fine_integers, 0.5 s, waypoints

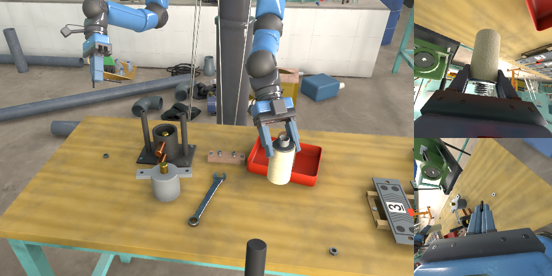R 609 -162 225, 58 34 -74, -18 -84 -52, 5. L 655 435 169, 56 48 -67, -65 76 0, 58. Base. Camera 1307 555 662, -73 -36 -58, -43 90 -2
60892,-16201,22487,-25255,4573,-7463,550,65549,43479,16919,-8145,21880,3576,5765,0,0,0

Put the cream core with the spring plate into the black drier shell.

60856,-16196,22511,-25250,4572,-7467,0,63371,25266,22619,-5329,22585,2370,4749,4,6,3
